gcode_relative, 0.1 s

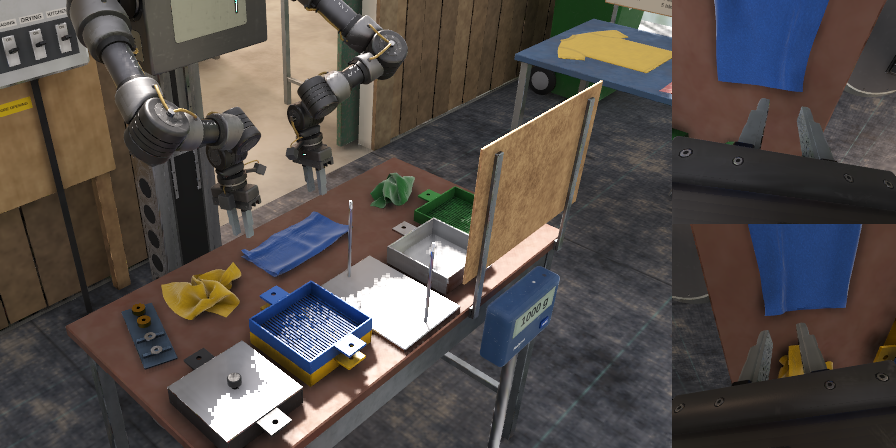R 364 -129 87, 18 0 -98, 96 24 17, 29. L 346 140 87, 18 0 -98, -98 0 -18, 34. Base. Camera 1512 -997 1049, -58 60 -55, 72 70 1

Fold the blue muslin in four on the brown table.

T1 G91 G1 X4.6 Y-0.2 Z1.9 A-0.2 B1.1 C1.3 S29.5
T2 G91 G1 X1.5 Y-0.8 Z2.6 A0.0 B1.1 C0.0 S34.1
